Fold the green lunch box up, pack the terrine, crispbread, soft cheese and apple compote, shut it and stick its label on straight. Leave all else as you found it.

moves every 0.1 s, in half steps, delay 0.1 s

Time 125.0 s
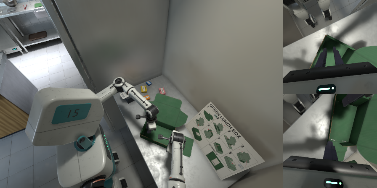C552 R538742324499598519540483590000e518661240 L502743351492600500487499599026e455673407

L513512450506564489500e525494463
L513526452507560490500
L508560465504544493500
L504584477502528496486
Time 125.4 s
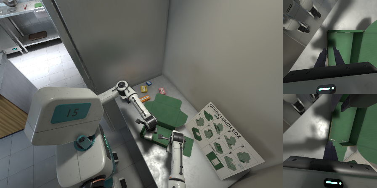C552 R537742324499598519540483590000e518661240 L505748340501600507532493594029e461673398

L503558492496514498500
L503520500493504501470
hold
hold
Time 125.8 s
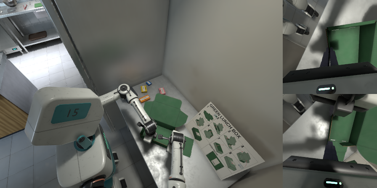C552 R537742324499598519540483590000e518661240 L506758339502600505541495591002e462680397

hold
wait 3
R499500499
R497498500
R497496500
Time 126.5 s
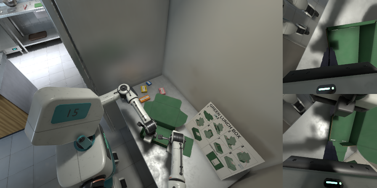C552 R537742324499598519540483590000e518661240 L506758339502600505541495591002e462680397

hold
hold
R494502500499502501500 L497500503
R469508499497514500500 L472500520500512500500
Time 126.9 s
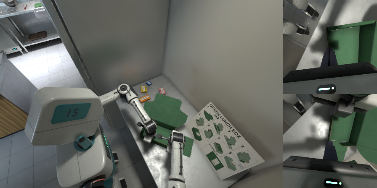C552 R537742324499598519540483590000e518661240 L506758339502600505541495591002e462680397

R443514498494524500500e493478504 L449500539500524500500
R429514497493528498500e491472511 L437500550500528500500e455490561
R425516499494530500500e492474518 L439500552499530501500e453488561
R425518499493530501500 L442500549499530501500
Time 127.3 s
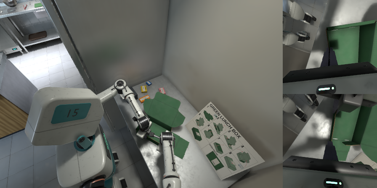C552 R524745323502599515555486582000e517657241 L494758347503600504556495583002e456679406

R425516502493530501500 L445500546500528500500
R423516503494530503500 L446500548501526501500
R422516504494528503500 L449500548501526501500
R422516504494526503500e488480549 L452500545500526500500
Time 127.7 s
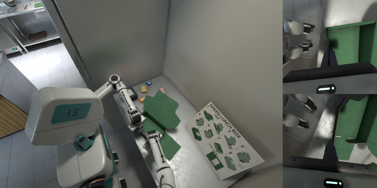C552 R507749324504599510573490568000e515652248 L482758358503600503573496568002e444678418

R423514506494526503500e487478553 L453500544500524500500
R422514507494526503500e487484556 L455500545500524500500
R422514510497526503500e485490557 L457500545500524500500
R422514510496524504500e482492560 L457500542501522501500
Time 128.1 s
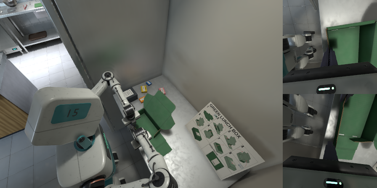C552 R490752325505600505585494553000e513648260 L472758368504600502585495552002e431678427

R429516512496522504500 L462500538500520500500
R456536508497514503500 L478500523500514500500
R486556502 L493502507
R501558499 L503512500
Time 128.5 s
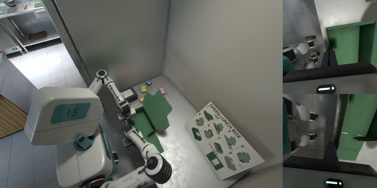C552 R478758327503600501591496541000e509648273 L465758375504600502591495541002e418678433

R501546499 L501520499
R500526500
L500522500
hold
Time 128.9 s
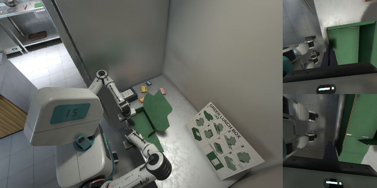C552 R478766327503600501591497541000e511654277 L465758374505600503591495541002e419678432

hold
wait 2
R503500503
hold
R503500503
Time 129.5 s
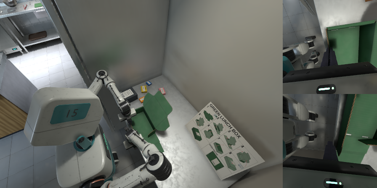C552 R478766327503600502591496541000e511654277 L465758374504600502591495541002e419678432

hold
hold
R514500503
R528500507e503496489
R543500517
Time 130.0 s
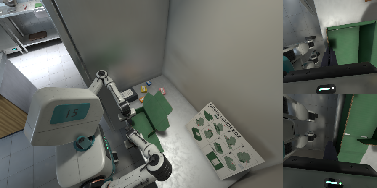C552 R480766327503600502591497541000e511654276 L465758374504600502591495541002e419678432

R553500533503500503500
R552500558517500512500
R542500578528500521500
R517500583522500523500
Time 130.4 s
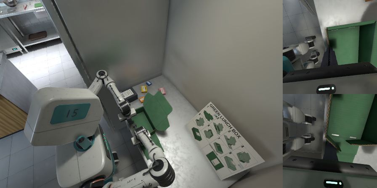C552 R490766337497599510591499541000e514658272 L465758374504600502591495541002e419678432

R489500579508500520500e502542528
R459502565499500517500e490526548
R447502546498500513500
R458502525498500507500
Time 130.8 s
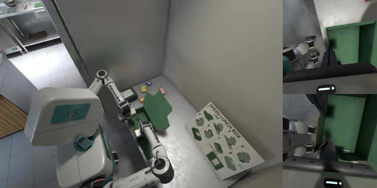C552 R485766352482597515590510541000e515668275 L465758374504600502591495541002e419678432

R481500506500502500500
R535498479502504487500
R581498452502510479500
R584496435496530487500e512462440
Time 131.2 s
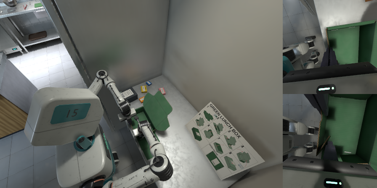C552 R487766350487598515592506539000e514667277 L465758374504600502591495541002e419678432

R566494427493552501500e509466437
R558494424490570507500e507468437
R555494421486584508500e504472442
R554494423486590508500e505486438 L500522500498498504500
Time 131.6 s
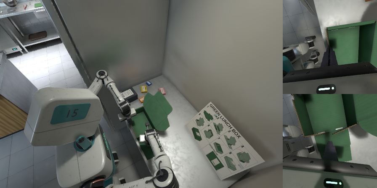C552 R502764334494599514600507496000e517659263 L465758374504600502591495541002e419678432

R552496421487592507500e507502431 L501522501497498506500
R547500421487592504500e507512431 L501522501497498506500
R538502426487590504500e507524434 L501522501497498506500
R530508442489580502500e503518453
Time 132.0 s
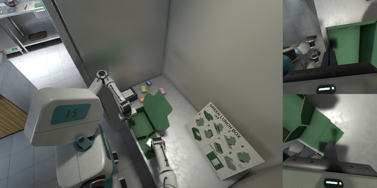C552 R512763316497600508573507432000e518659248 L466758374502600501591498541002e419678432

R523516457490564498500e504524469
R511522482493536498500e506526489
R501526501497512500500
R495518515
